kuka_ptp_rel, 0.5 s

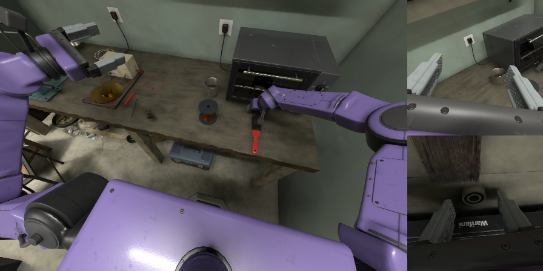R joints 107 19 43 76 85 40 -142, 675 -134 762, 46 9 -88, -18 98 0, 64. L joints 141 122 75 134 94 51 -51, 439 370 1144, 89 -45 -7, -43 -79 -43, 94. Torso joints 638. Camera 115 17 1338, 49 12 -86, 25 -97 0

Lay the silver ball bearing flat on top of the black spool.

R: PTP_REL {A1 -0.28, A2 -0.06, A3 0.02, A4 -0.28, A5 0.01, A6 -0.11, A7 -0.08}
